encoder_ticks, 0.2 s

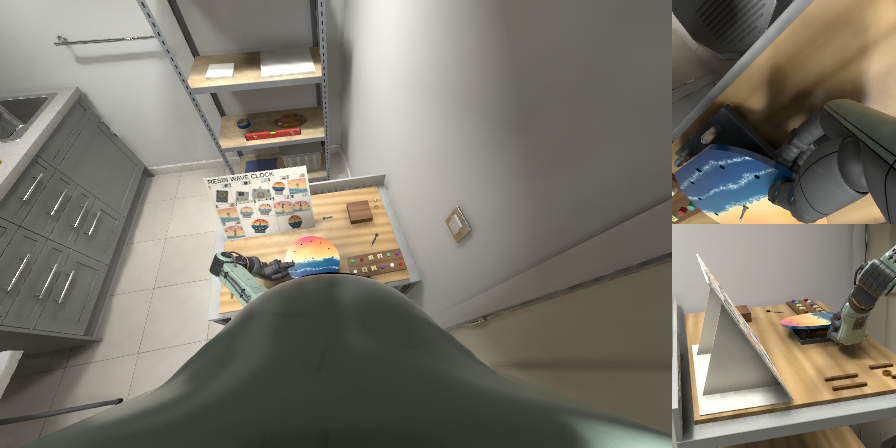R joints -48 19 59 -37 -99 -60, 459 170 75, 33 -93 -17, -6 16 -98, 2, tips 20 46 148, 31 67 149, 8 67 149, -13 52 68. Torso joints 822. Base. Camera 99 -3 968, 53 -2 -85, -4 -100 0
1498,2265,2715,1623,918,1361,2,20,46,148,31,67,149,8,67,149,-13,52,68,822,0,0,2048

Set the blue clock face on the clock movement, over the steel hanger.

1528,2231,2805,1692,932,1318,0,22,74,135,29,56,145,7,58,145,-13,52,68,823,0,0,2048
